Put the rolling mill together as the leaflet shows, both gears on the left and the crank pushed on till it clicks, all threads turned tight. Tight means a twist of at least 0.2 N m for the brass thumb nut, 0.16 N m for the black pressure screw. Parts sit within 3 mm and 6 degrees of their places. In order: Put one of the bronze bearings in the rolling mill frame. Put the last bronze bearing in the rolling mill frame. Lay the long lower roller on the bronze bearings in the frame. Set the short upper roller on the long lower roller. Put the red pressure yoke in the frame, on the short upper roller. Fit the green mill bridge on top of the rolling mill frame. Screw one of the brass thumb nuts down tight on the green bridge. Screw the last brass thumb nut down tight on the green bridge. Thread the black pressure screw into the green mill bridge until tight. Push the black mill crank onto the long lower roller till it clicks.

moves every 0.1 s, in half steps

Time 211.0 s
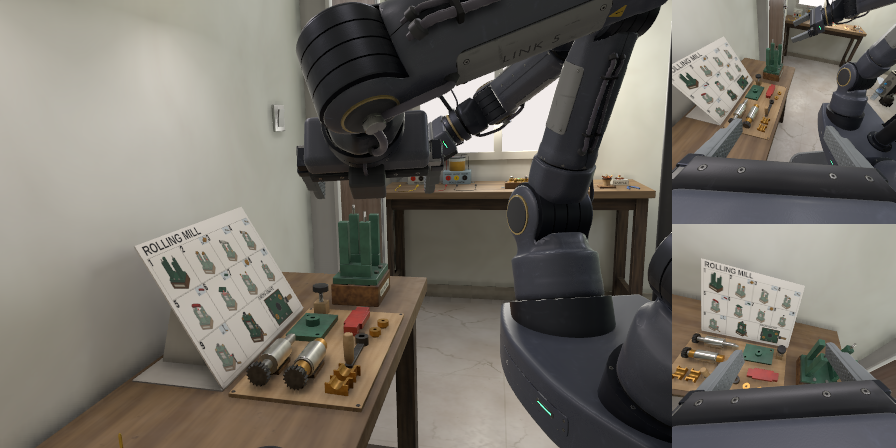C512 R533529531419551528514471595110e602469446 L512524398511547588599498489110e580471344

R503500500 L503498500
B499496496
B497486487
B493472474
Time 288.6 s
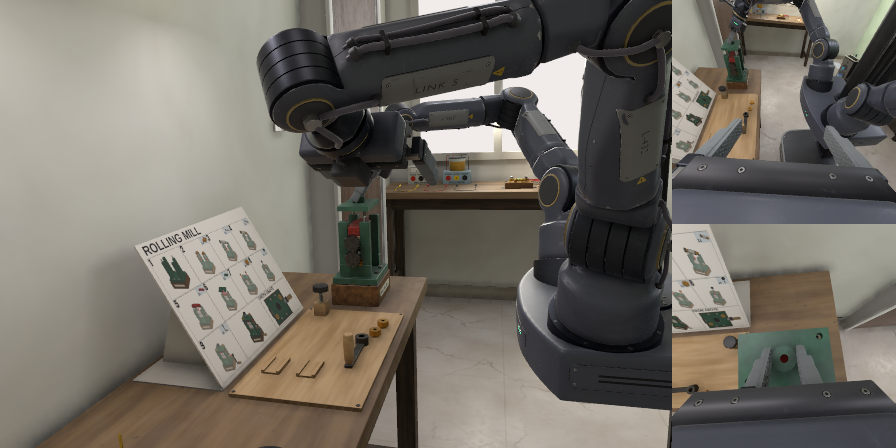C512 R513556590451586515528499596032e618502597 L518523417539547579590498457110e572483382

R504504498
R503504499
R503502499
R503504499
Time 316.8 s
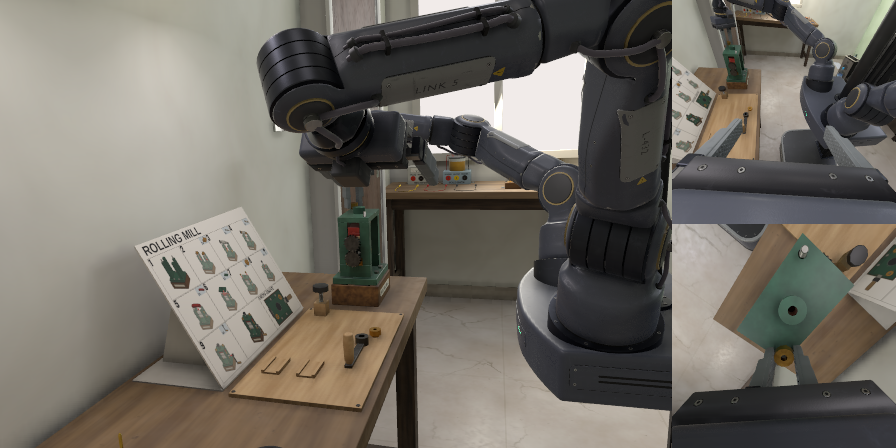C512 R512563604500600500407500464024e588517596 L518523417539547579590498457110e572483382

R503500499500608500500
R503500499500610500500
R503500499500610500500
R503500499501608498500
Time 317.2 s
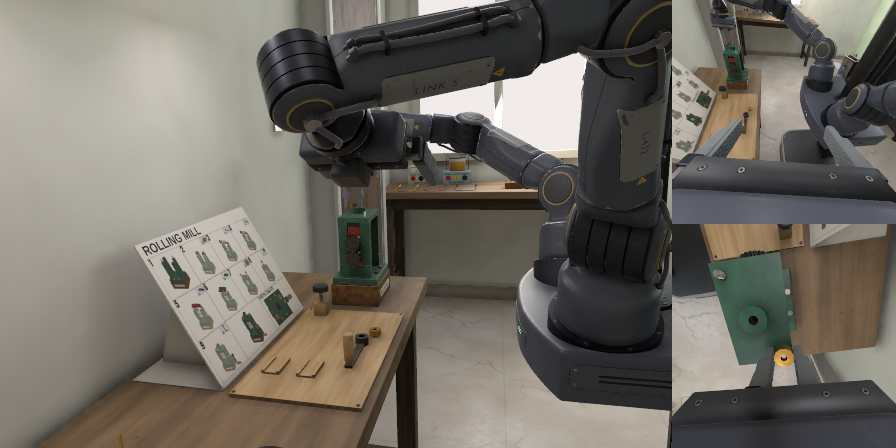C512 R511563604500600500409500542024e589516595 L518523417539547579590498457110e572483382

R503500499501608498500
R503500499500608500500
R503500499500610500500
R504500498501608498500
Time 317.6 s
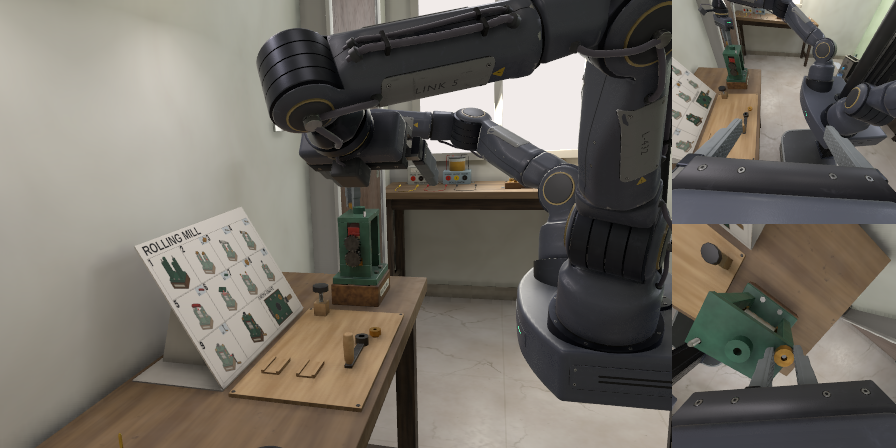C512 R511563604500600500467500594024e589513594 L518523417539547579590498457110e572483382

R504500498501610498500e498496496
R504500498500606500500
R504500498500608500500
R504500498501610498500
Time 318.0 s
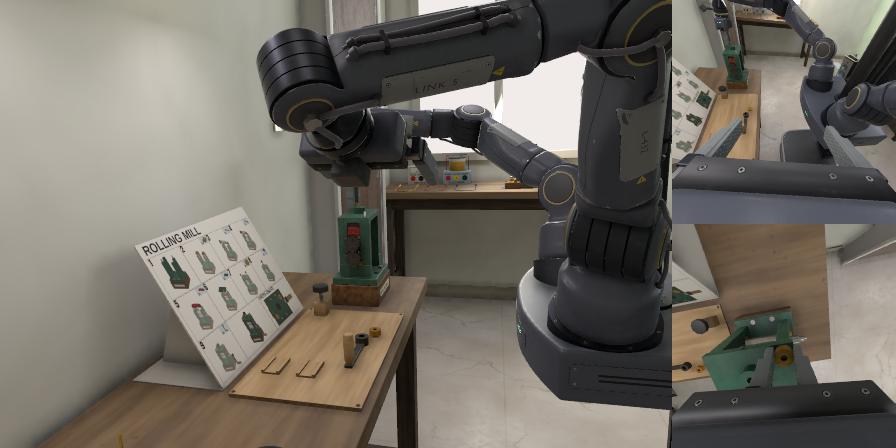C512 R511563604500600500546500589024e589512593 L518523417539547579590498457110e572483382

R504500498501608498500
R504500498501608498500
R504500498501608498500
R504500498501608498500
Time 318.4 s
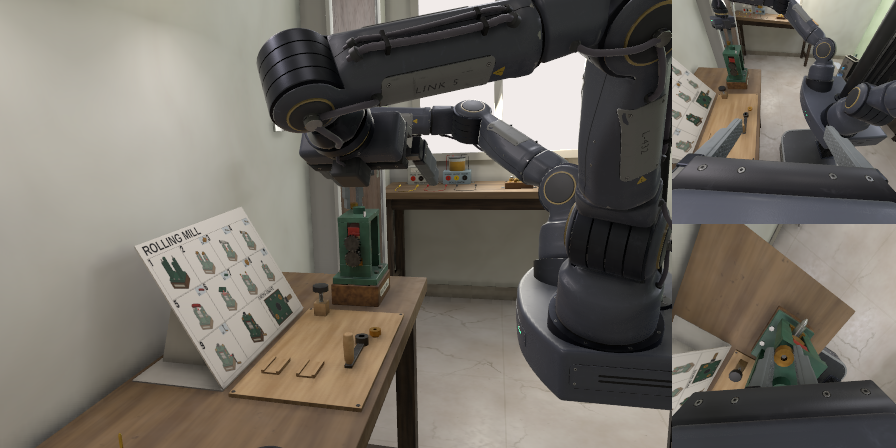C512 R511563604501600500596499529024e589509592 L518523417539547579590498457110e572483382

R504500498501608498500
R504500498500608500500
R502500497500610500500
R502500497501610498500e495496492
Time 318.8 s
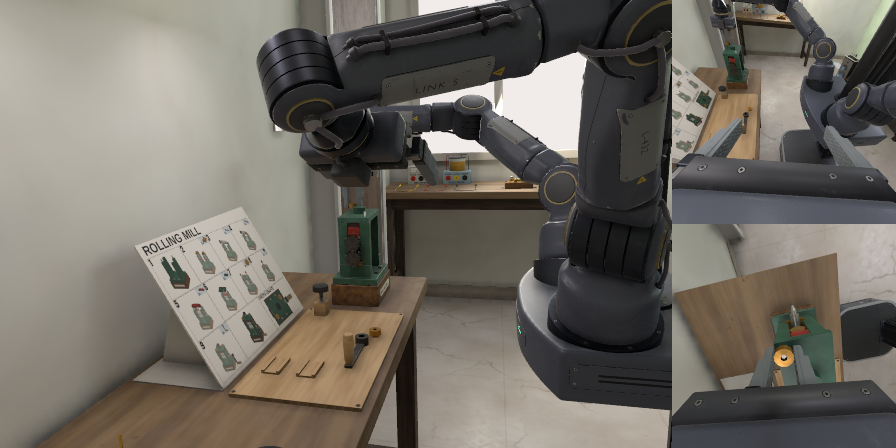C512 R512563604501600500587499451024e588506590 L518523417539547579590498457110e572483382

R502500497500608500500
R502500497500608500500
R502500497500596500500
R502500497500560500500
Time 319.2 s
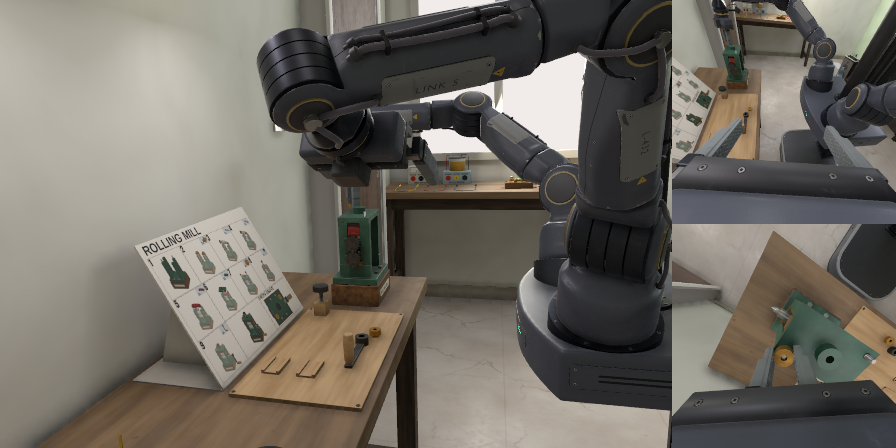C512 R512563604501600500528500404024e588504588 L518523417539547579590498457110e572483382

R502500497500522500500
hold
hold
R503498499500500500500
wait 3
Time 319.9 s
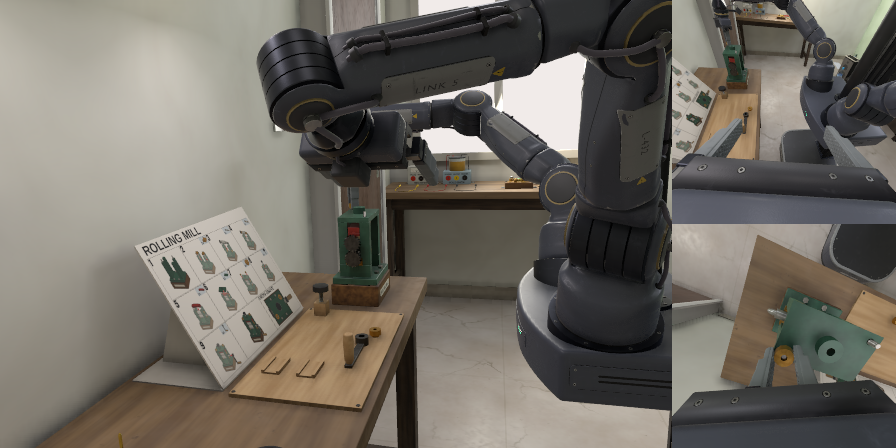C512 R512563604500600500518500402024e588504588 L518523417539547579590498457110e572483382

R503498499500500500510
R503498499500500500508
hold
hold
hold
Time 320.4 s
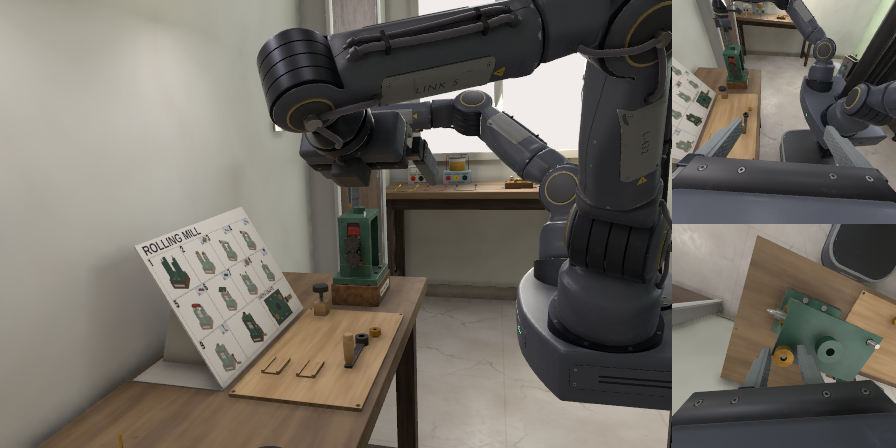C512 R512563604501600500518500402032e588504588 L518523417539547579590498457110e572483382

hold
R500500500500494500500
R501500498500458500500
R501500498500418500500
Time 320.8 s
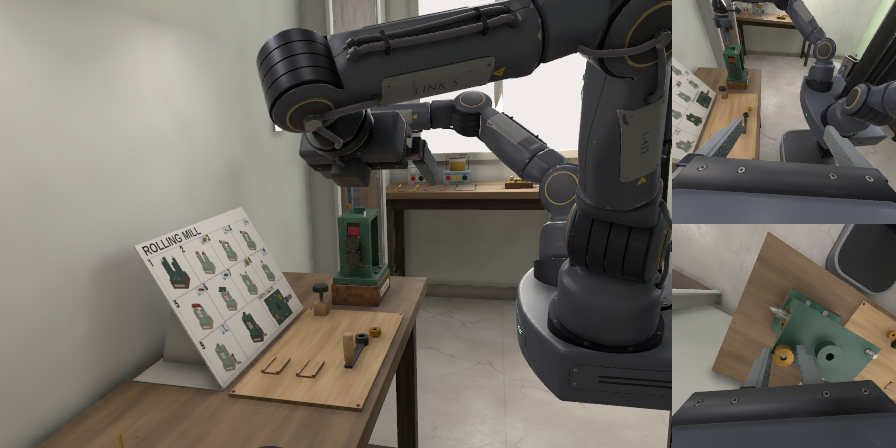C512 R512563604501600500538500408032e588504588 L518523417539547579590498457110e572483382

R503498499498396499500
R503498499498394499500
R503500499499392502500
R503500499499390502500
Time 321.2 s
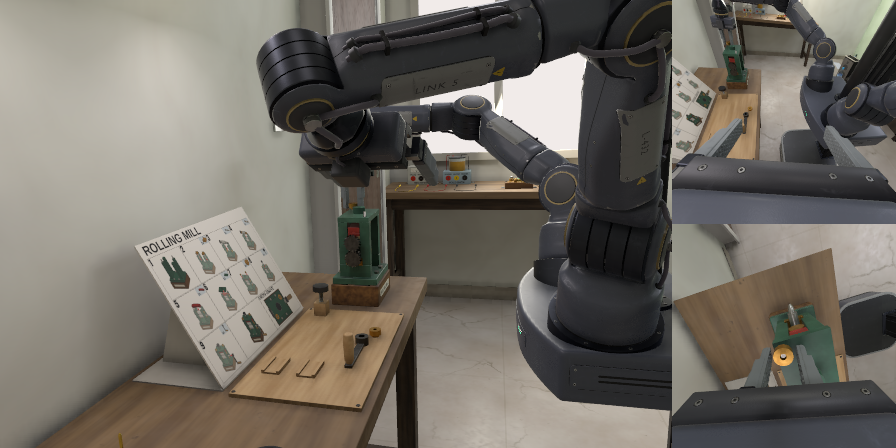C512 R512563604501600500593499462032e588507590 L518523417539547579590498457110e572483382

R503498499500390500500
R502498501500390500500
R502498501500390500500
R503500499500392500500
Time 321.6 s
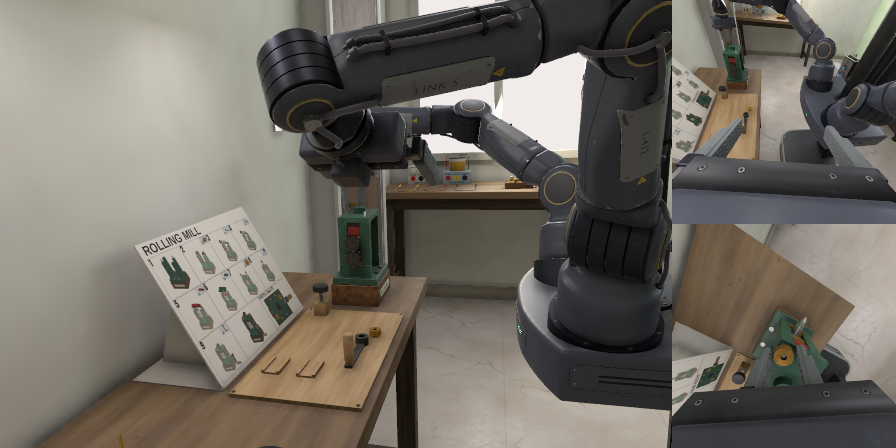C512 R512563604501600500591499541032e588509591 L518523417539547579590498457110e572483382

R501500498499392502500
R503498499499390502500
R502498501500394500500e499518509
R503498499500392500500
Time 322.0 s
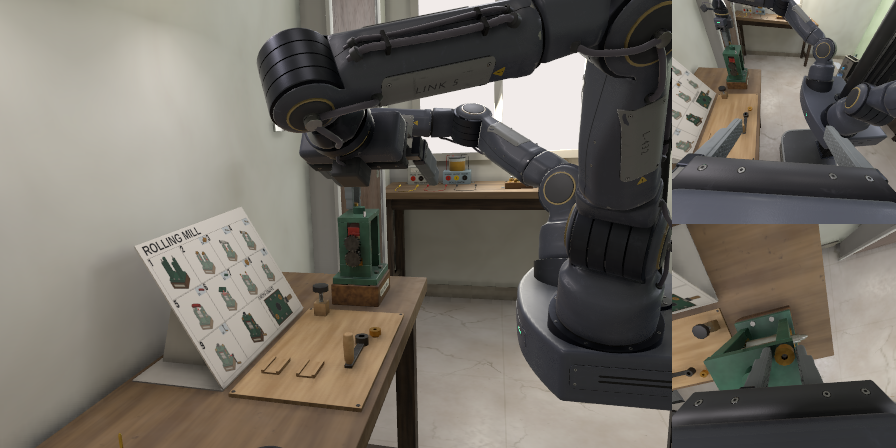C512 R512563604501600501533499594032e589511593 L518523417539547579590498457110e572483382

R502500501500392500500
R502498501500394500500
R501498498500392500500
R503500499500392500500
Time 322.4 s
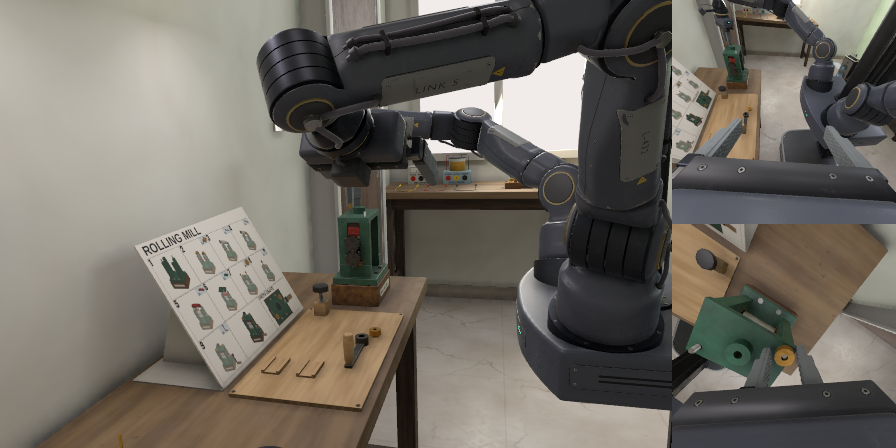C512 R512563604500600501455499589032e589514594 L518523417539547579590498457110e572483382

R503500499498390499500
R503498499498392499500
R500498500499390502500
R503500499500394500500
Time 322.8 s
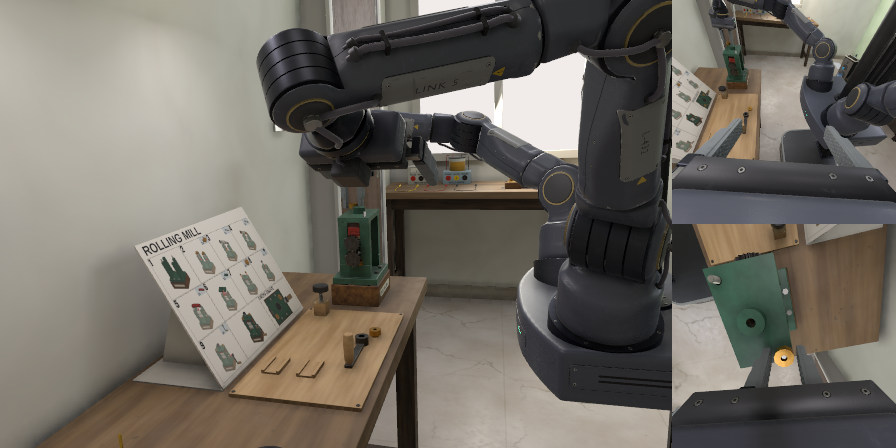C512 R511563604500600500404500529032e589516595 L518523417539547579590498457110e572483382

R503500499500392500500
R503498499500392500500
R503498499500392500500
R503498499500396500500e492518505
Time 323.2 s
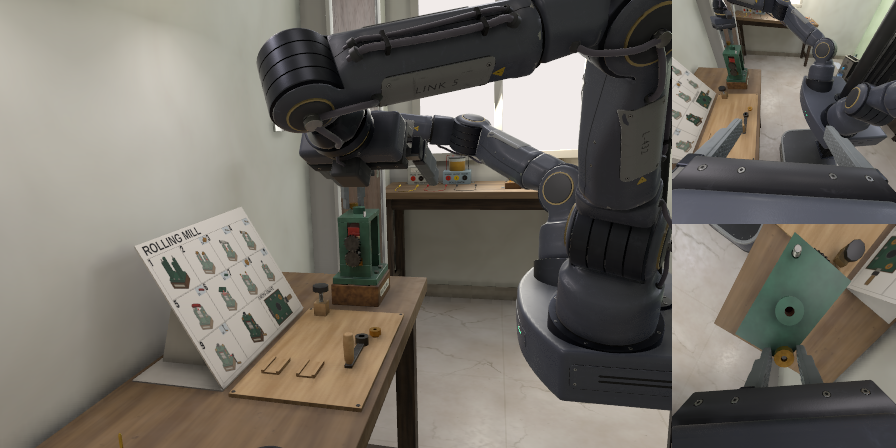C512 R512563604500600500412500452032e589517596 L518523417539547579590498457110e572483382

R502498501500432500500
hold
R501500498500496500500
R501500498500500500490
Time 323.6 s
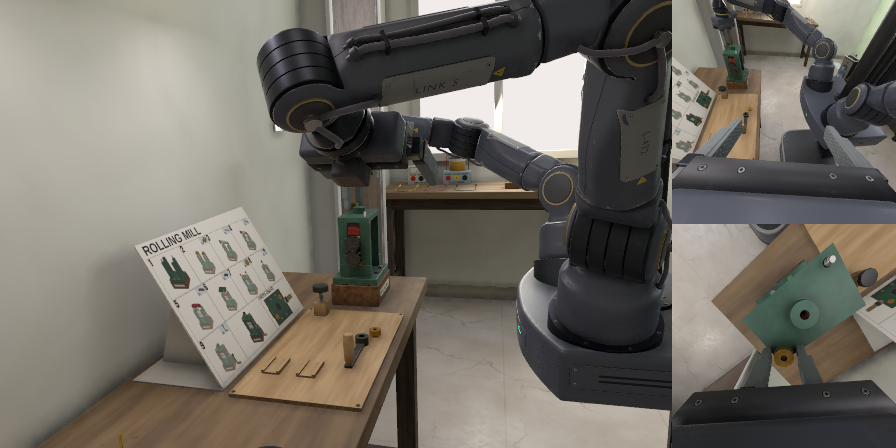C512 R512563604500600500424500435032e588519597 L518523417539547579590498457110e572483382

hold
R503498499
hold
hold
R501498498500500500496
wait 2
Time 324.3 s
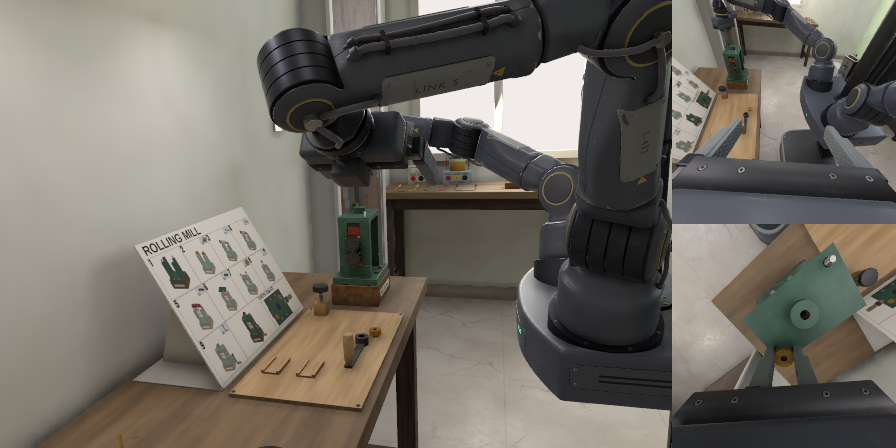C512 R512563604500600500424500435024e588519597 L518523417539547579590498457110e572483382

R501498498500504500500
R501498498500540500500
R501498498500582500500
R501498498500604500500
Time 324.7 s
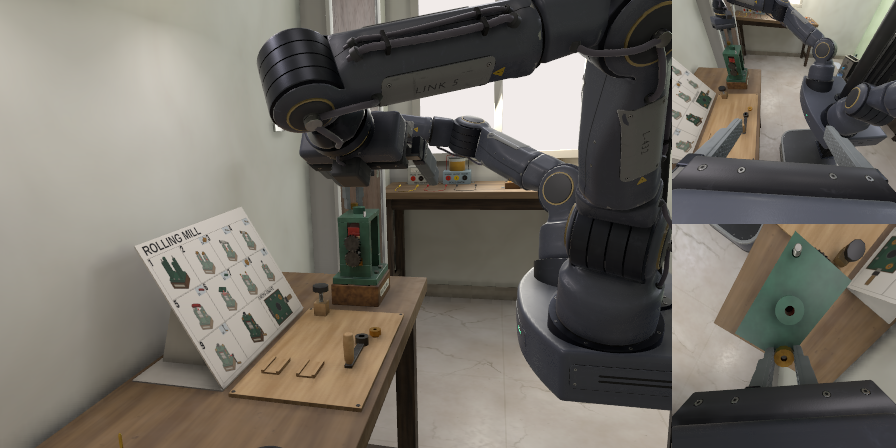C512 R512563604500600500405500470024e588519596 L518523417539547579590498457110e572483382

R503498499500608500500
R503498499500606500500
R503498499500608500500
R503498499500608500500
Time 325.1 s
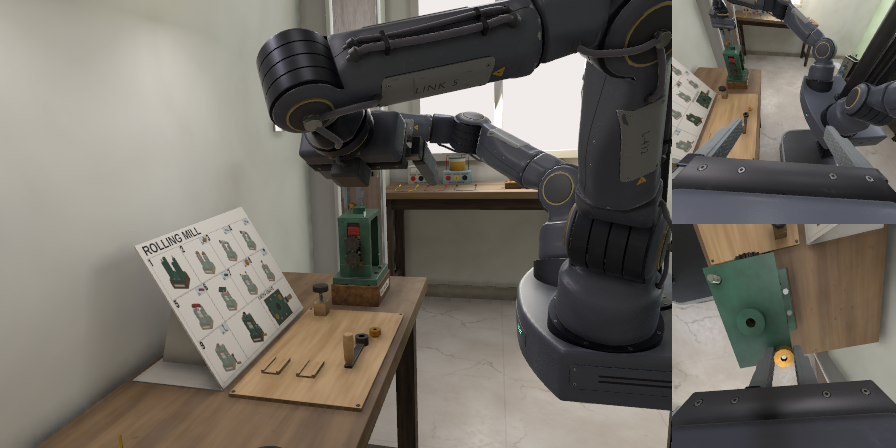C512 R511564604500600500412500548024e589516595 L518523417539547579590498457110e572483382

R503498499500608500500
R503498499500606500500
R503498499501608498500
R504498498501608498500
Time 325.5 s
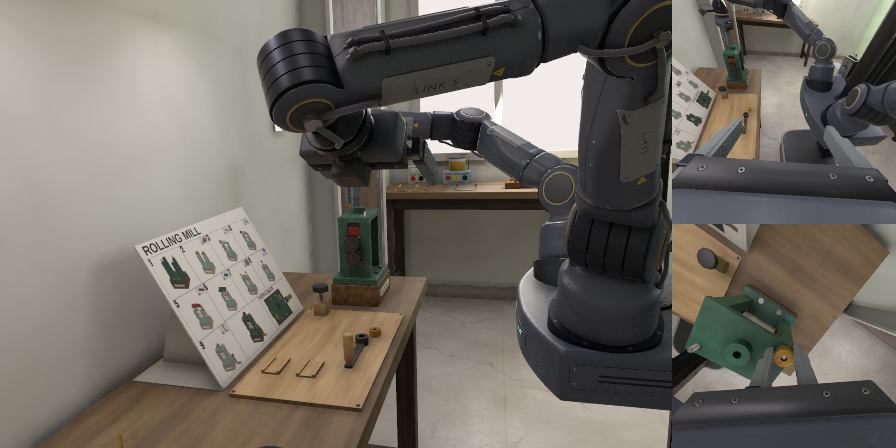C512 R511564604500600500474500596024e589514594 L518523417539547579590498457110e572483382

R504498498500610500500
R504498498502608501500e497496498
R504498498501610498500
R504498498501606498500
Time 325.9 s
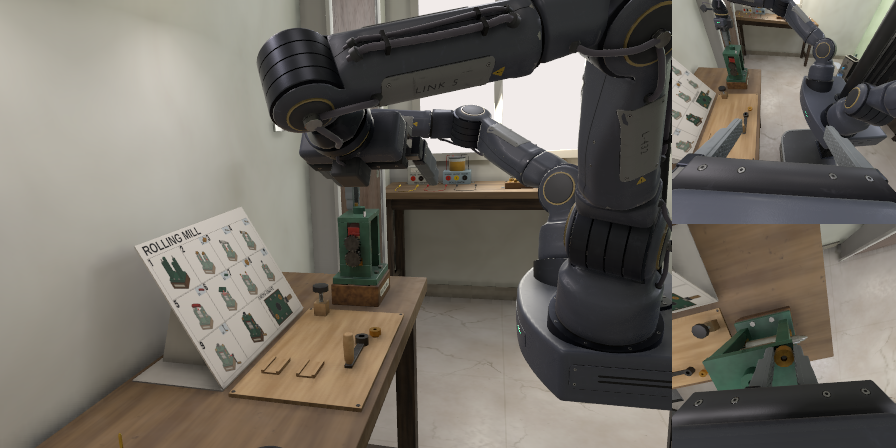C512 R511564604501600500551499586024e589512593 L518523417539547579590498457110e572483382

R504498498500610500500
R504498498500608500500
R504498498501608498500
R504498498501606498500
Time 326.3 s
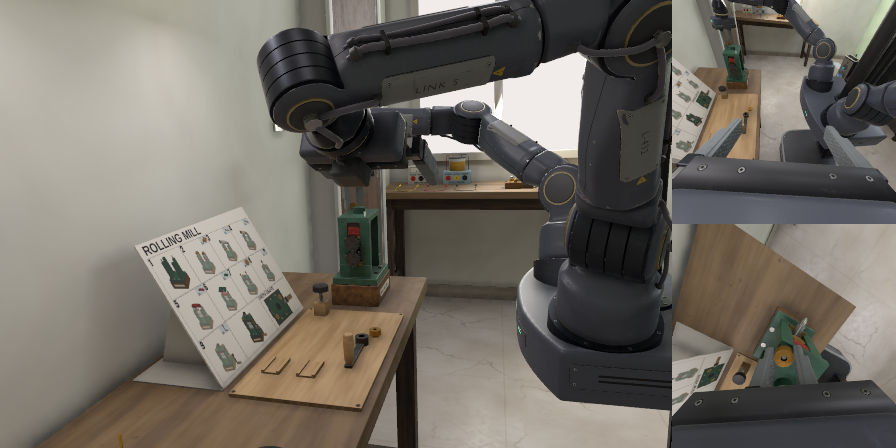C512 R512564604501600500597499523024e589509592 L518523417539547579590498457110e572483382

R502498497501608498500
R502498497501610498500
R502498497500608500500
R502498497500608500500
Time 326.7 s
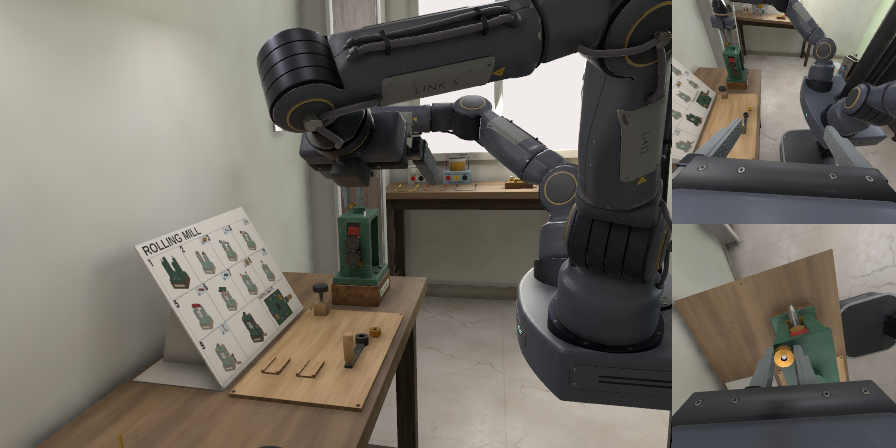C512 R512564604501600500584499445024e588507590 L518523417539547579590498457110e572483382

R502498497500606500500
R502498497500608500500
R502498497500602500500
R502498497500568500500
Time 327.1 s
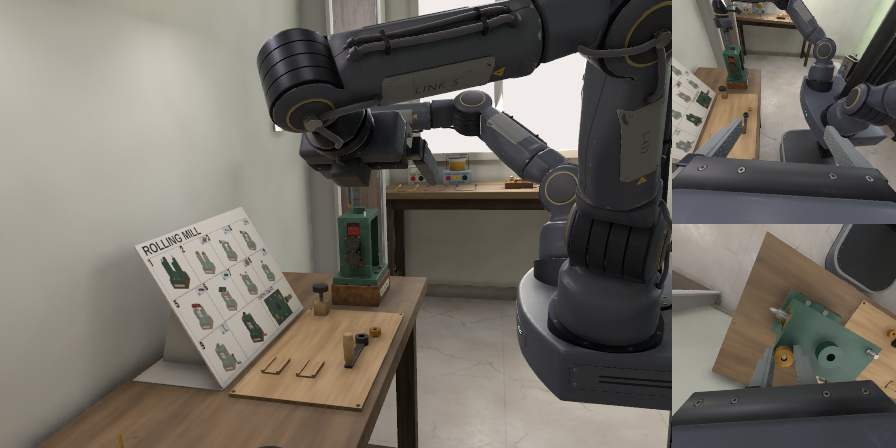C512 R512564604500600499523499403024e588504588 L518523417539547579590498457110e572483382

hold
R502498497500504500500
hold
hold
R502498497500498500510
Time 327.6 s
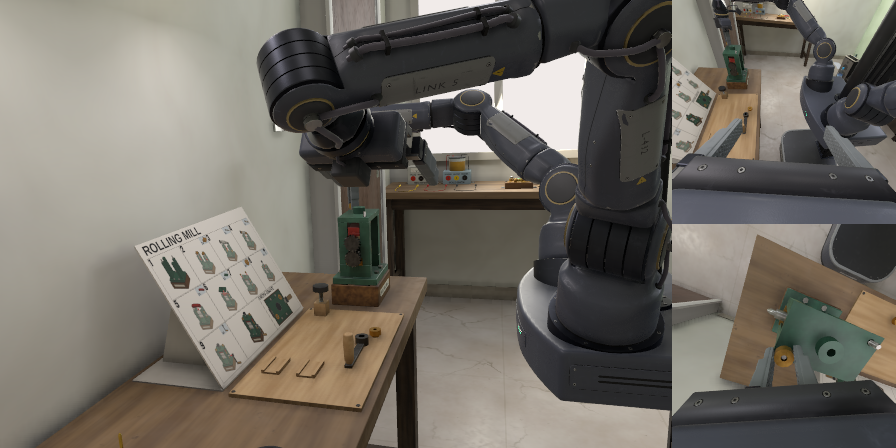C512 R512564604500600499518499402024e588503588 L518523417539547579590498457110e572483382

R502498497500498500508
hold
hold
R502500501500494500500
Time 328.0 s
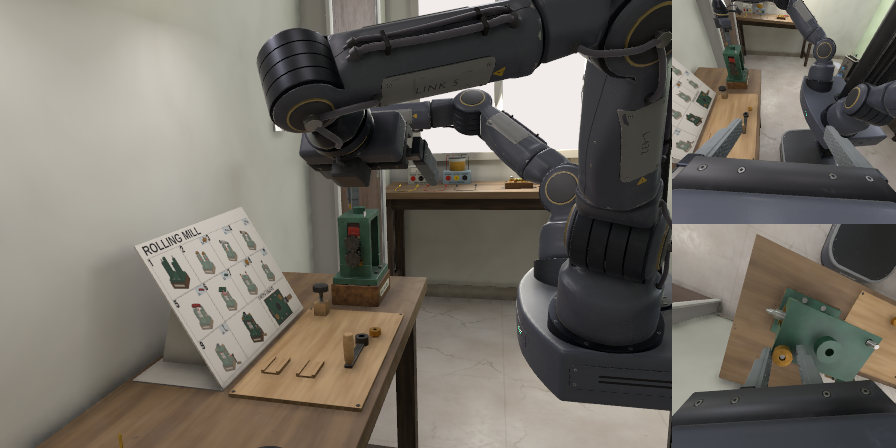C512 R512564604501600499518499402032e588503587 L518523417539547580590498458110e572483382

R502500501500460500500e498512508
R502498501500418500500
R503498502500398500500
R503500499500392500500
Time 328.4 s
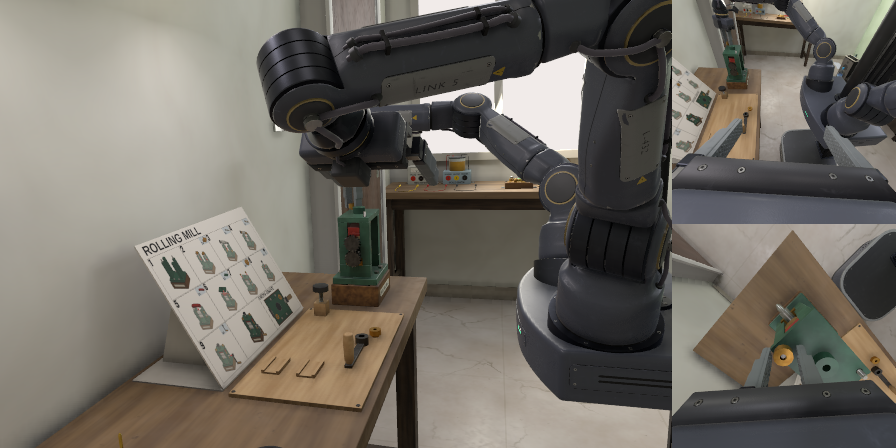C512 R512564604501600499564499423032e588506589 L518523417539547579590498457110e572483382

R503500499500392500500
R502498501500392500500
R502498501499392502500
R503498499499394502500
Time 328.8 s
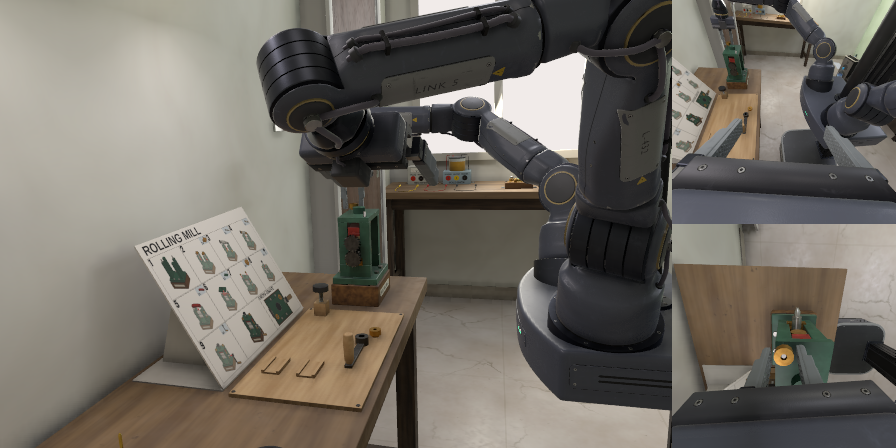C512 R512564604501600500600499492032e588508591 L518523417539547579590498457110e572483382

R503500499500392500500
R503500499500390500500
R502500501500392500500e499518509
R502498501500392500500
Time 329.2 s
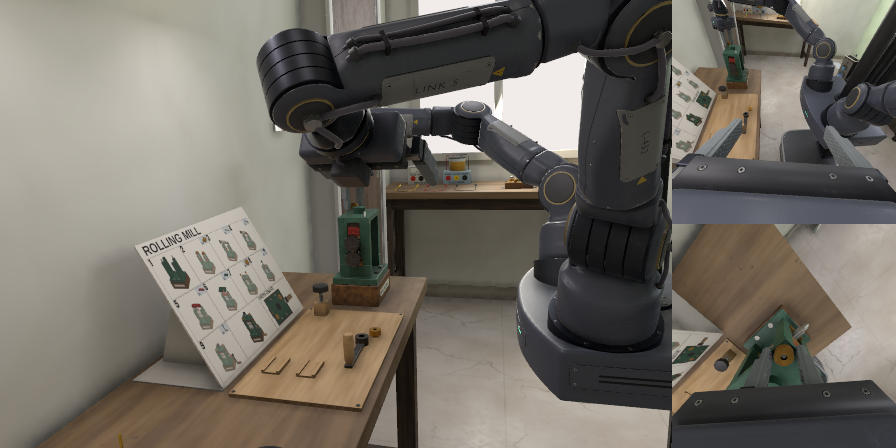C512 R512564604501600500575499566032e589510592 L518523417539547579590498457110e572483382

R503498499500390500500
R501498498500392500500
R501498498500390500500
R502498501497392501500
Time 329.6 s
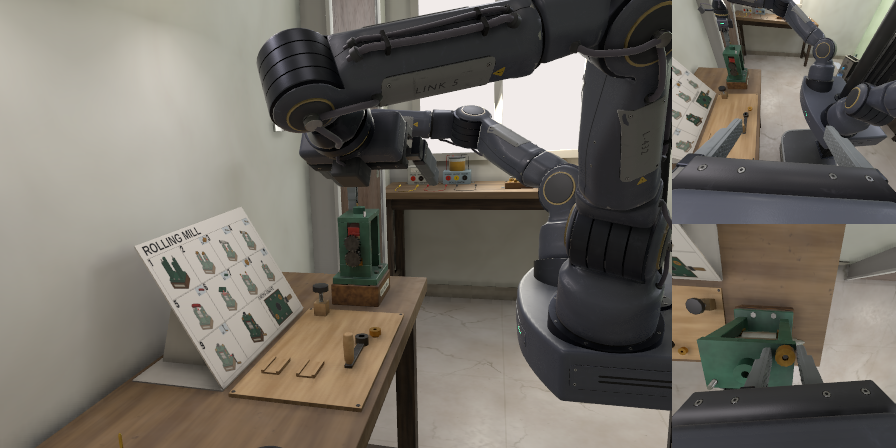C512 R511564604501600501504499600032e589513594 L518523417539547579590498457110e572483382

R502498501497390501500
R503500499500394500500
R503500499500392500500
R503498499500390500500
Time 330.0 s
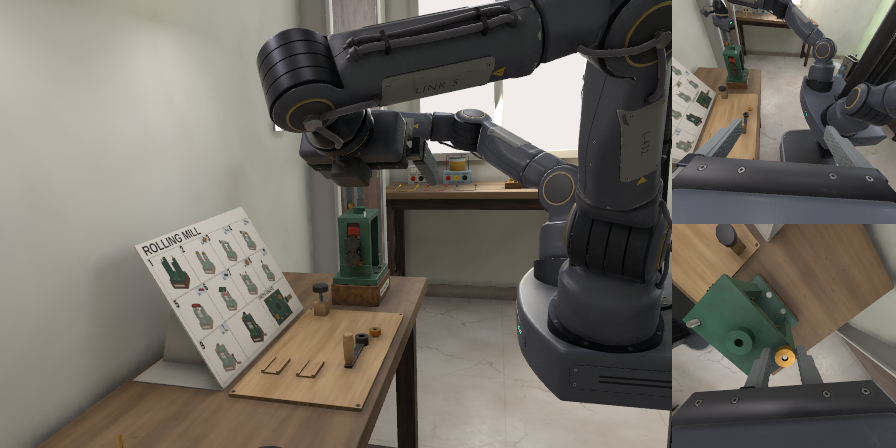C512 R512564604500600500431500572032e589515595 L518523417539547579590498457110e572483382

R502498501500390500500
R503498499500392500500e496518507
R503500499498392499500
R503500499498392499500
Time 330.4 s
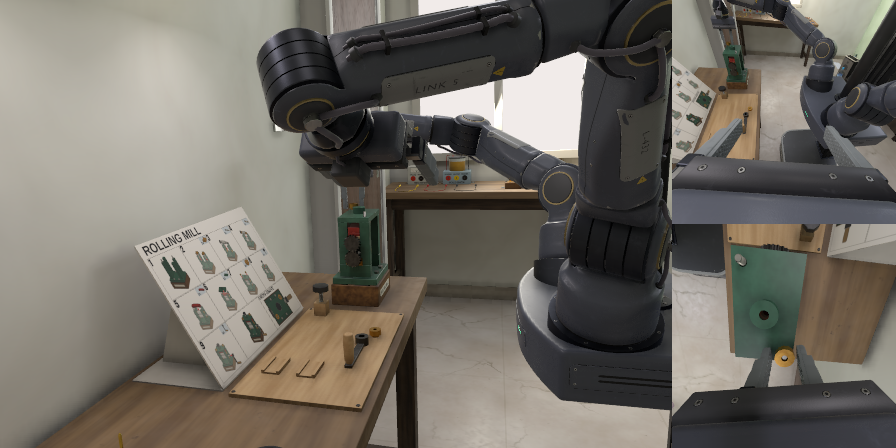C512 R512564604500600500400500500032e589518596 L518523417539547579590498457110e572483382

R501498498499392502500
R501498498499398502500
R503500499500432500500
R502498501500472500500
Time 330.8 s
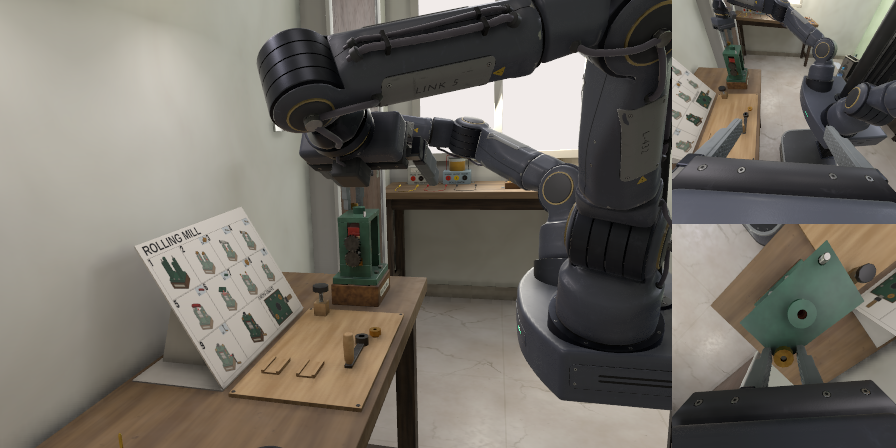C512 R512564604500600499423500436032e588519597 L518523417539547579590498457110e572483382

hold
R503498499500500500487
hold
hold
hold
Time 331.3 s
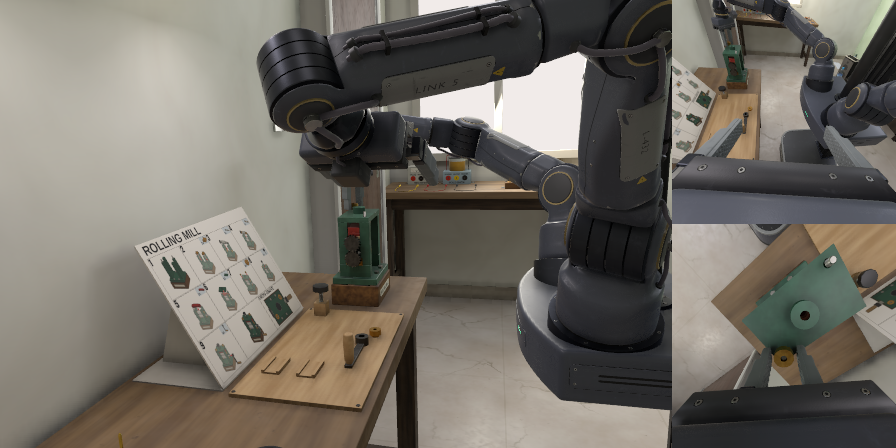C512 R512564604500600499424500435031e588519597 L518523417539547579590498457110e572483382

hold
R501498498500500500492
R501498498500506500500
R500498500500540500500
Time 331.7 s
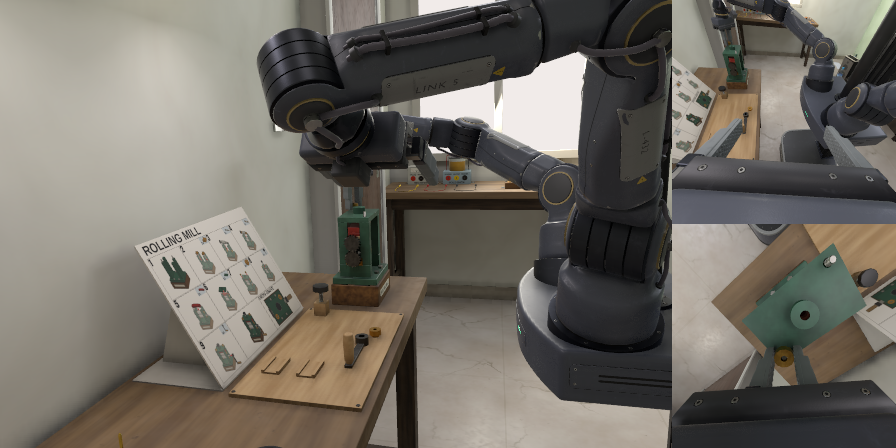C512 R512564604500600499423500436024e588519596 L518523417539547579590498457110e572483382

R500500500500580500500
R500500500502600501500
R502500501502606501500
R502500501500608500500
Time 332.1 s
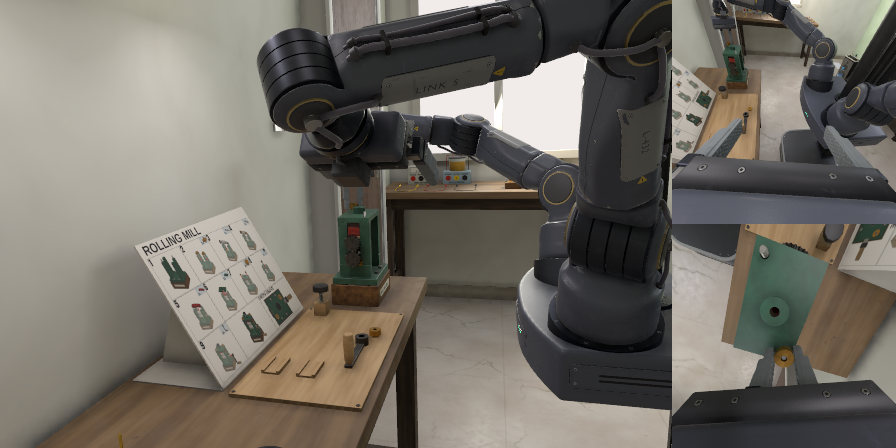C512 R512564604500600500400500498024e589517596 L518523417539547579590498457110e572483382

R503500499500604500500
R503500499500606500500
R503500499501604498500e496496495
R503500499501608498500
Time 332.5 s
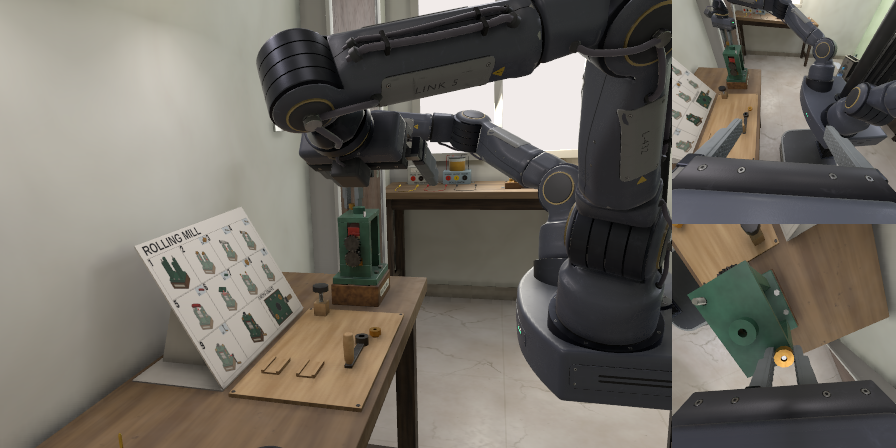C512 R511564604500600500427500568024e589515595 L518523417539547579590498457110e572483382

R504500500500606500500
R504500500500604500500
R505500499501604498500
R505500499501606498500
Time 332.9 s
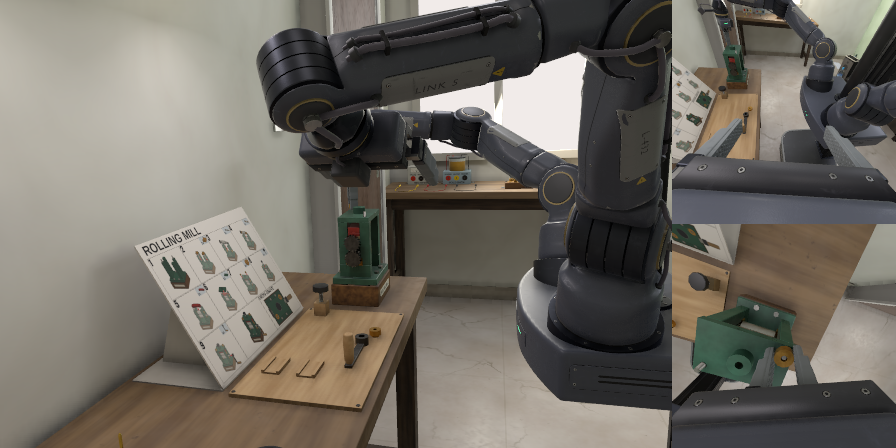C512 R511564604500600500497500600024e589513594 L518523417539547579590498457110e572483382

R505500499501606498500
R504500498501604498500
R505500496501606498500e496496495
R505500496501604498500
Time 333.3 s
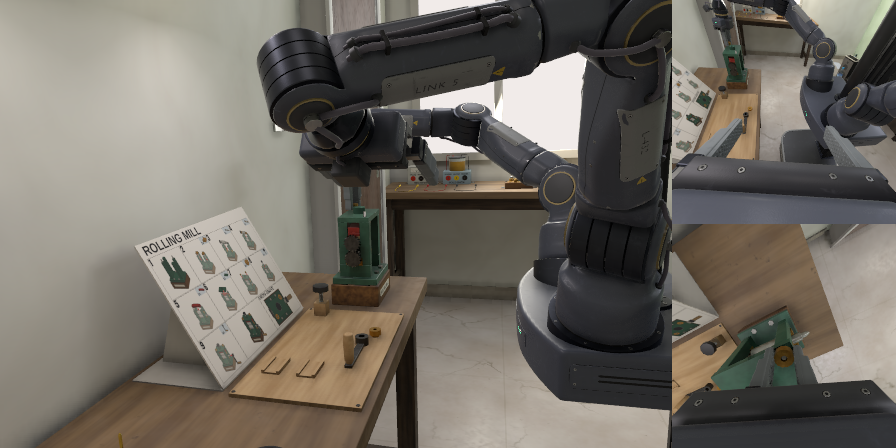C512 R511564604500600500569500572024e589511593 L518523417539547579590498457110e572483382

R505500496501604498500
R505500496501604498500
R505500496501604498500
R503500495498596499500
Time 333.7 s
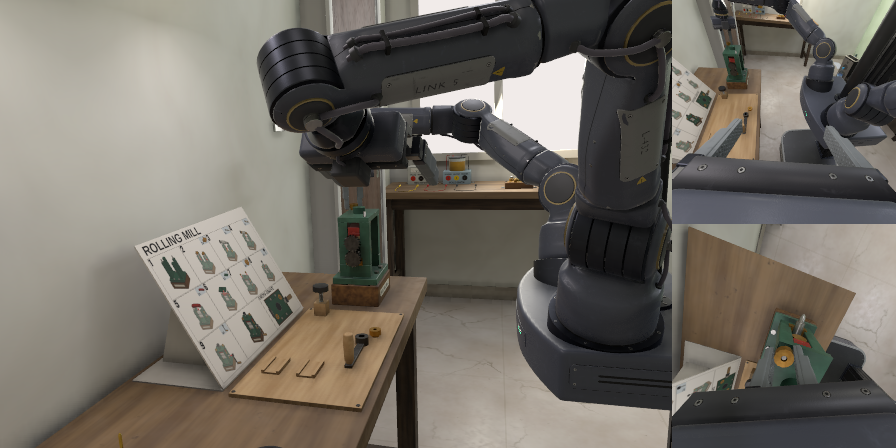C512 R512564604500600500600500504024e589508591 L518523417539547579590498457110e572483382

R503500495498588499500
R503500495500572500500
R503500495500558500500
R502500497498536499500
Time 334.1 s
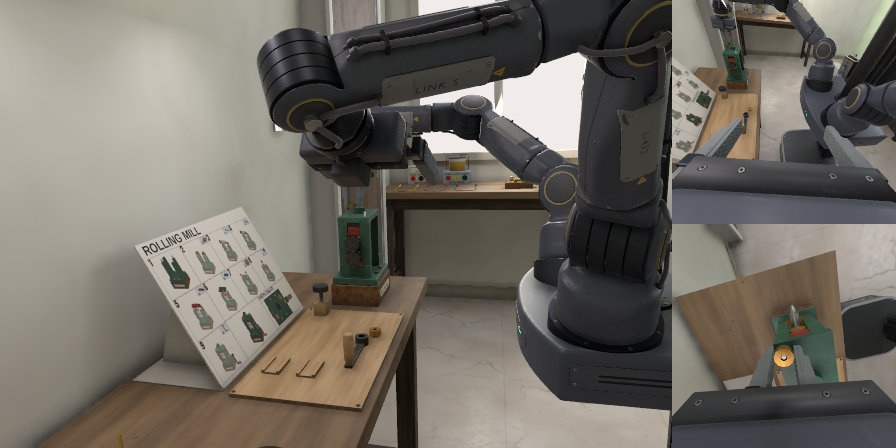C512 R512564604500600500588500453025e589506590 L518523417539547579590498457110e572483382

R504500498499516497500
hold
hold
R503500499498508499500
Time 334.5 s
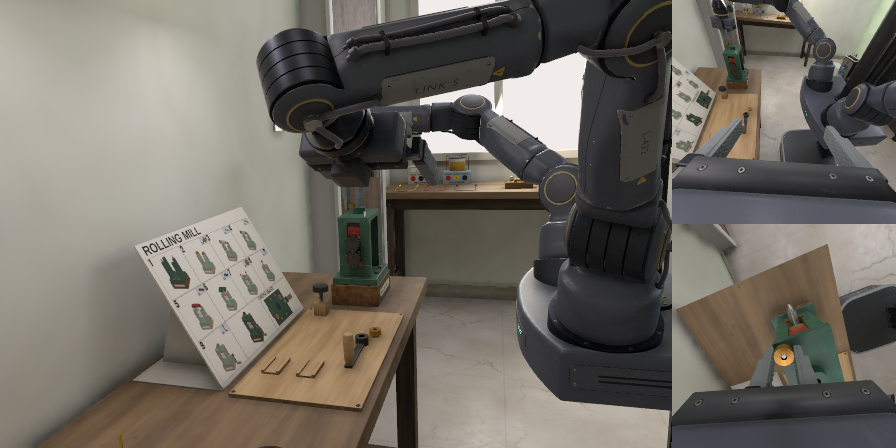C512 R511564604501600500585499447025e588506590 L518523417539547579590498457110e572483382

R503500499498514499500
R504500500500516500500
R504500500500514500500
R504500500500510500500
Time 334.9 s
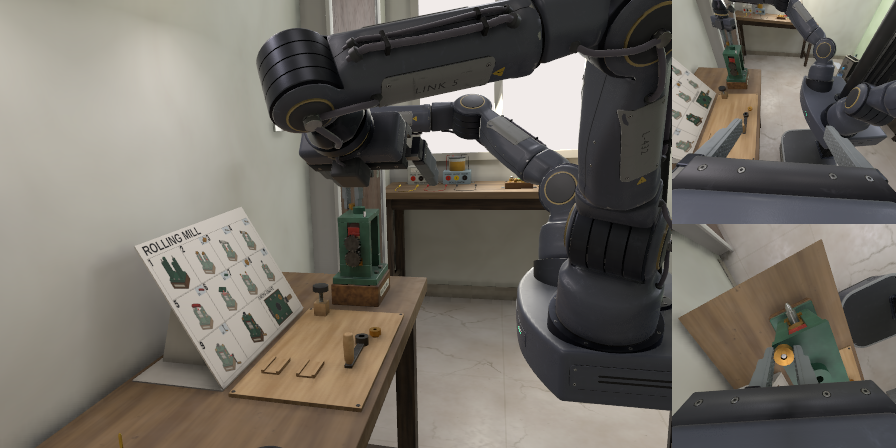C512 R511564604501600500579499439025e588506589 L518523417539547579590498457110e572483382

hold
hold
R504500500501506498500
R504500500501512498500
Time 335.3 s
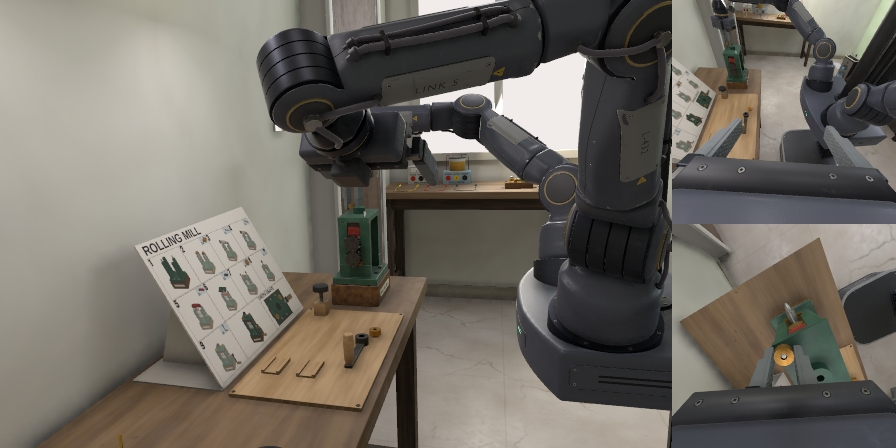C512 R511564604501600500577500436025e588506589 L518523417539547579590498457110e572483382

R504500500500516500500
R504500498498516499500
hold
hold
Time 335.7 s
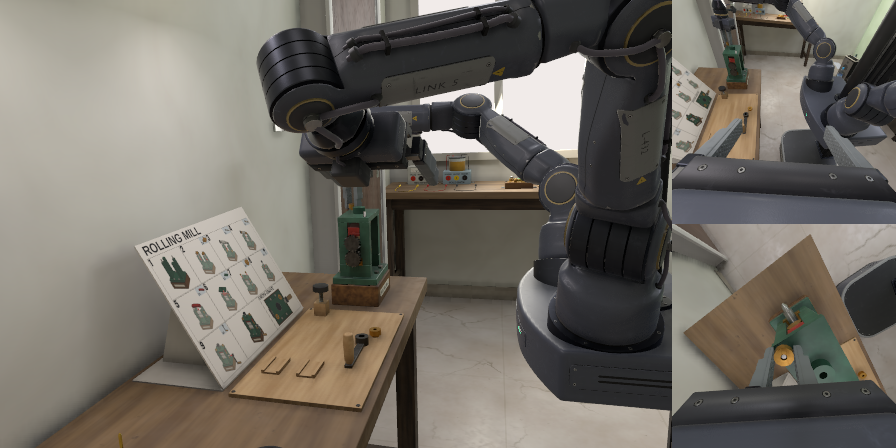C512 R511564604501600500571499429024e588506589 L518523417539547579590498457110e572483382

R504500498500512500500
R504500498500522500500
R504500498500526500500
R504500498498526499500
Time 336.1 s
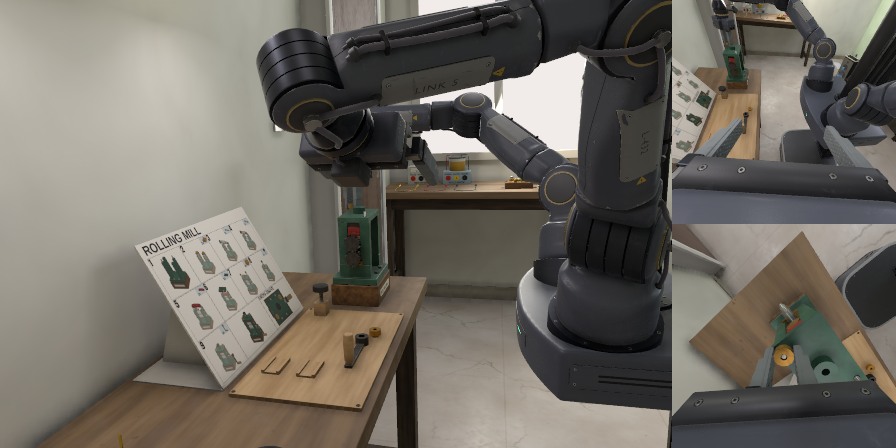C512 R511564604500600500561500421024e588505589 L518523417539547579590498457110e572483382

R504498498498516499500
hold
R504498498500504500500
hold
